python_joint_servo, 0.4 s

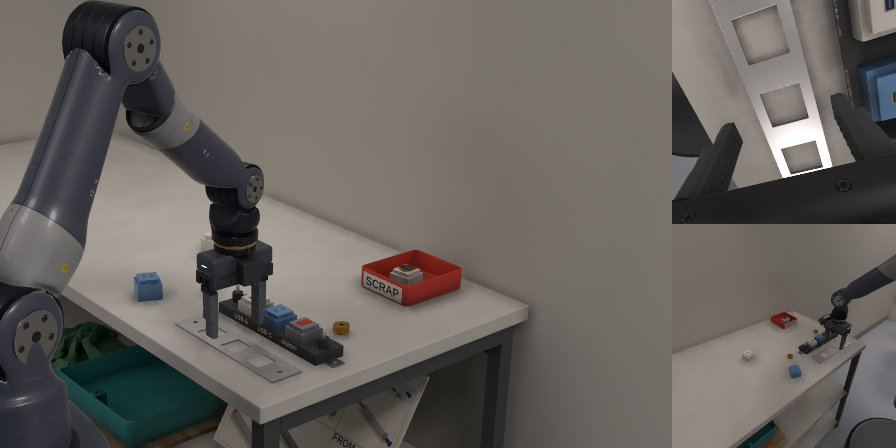R joints -20 37 93 0 50 -75, 467 151 43, 0 0 -100, 100 10 0, 75. Torso joints 465. Base. Camera -328 -1209 772, 55 76 -34, 82 -58 3
arm.servo_j([-0.352, 0.652, 1.623, 0.002, 0.868, -1.316])
arm.gripper.move(0.075)
torso.move(0.465)
base.move(0.000, 0.000, 0.000)

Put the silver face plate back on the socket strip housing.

arm.servo_j([-0.350, 0.673, 1.626, 0.001, 0.845, -1.316])
arm.gripper.move(0.070)
